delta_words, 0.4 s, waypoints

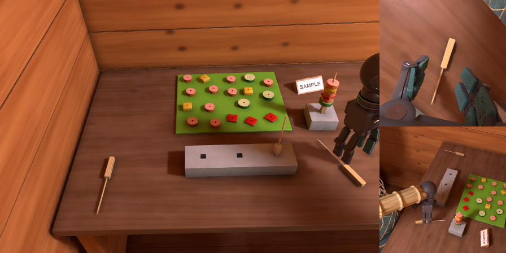R 402 647 529, 4 100 -7, -91 0 -42, 60. Base. Camera 725, -3 72 69, 100 4 0

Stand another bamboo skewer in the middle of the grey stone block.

R left 1 down 6 B500500500
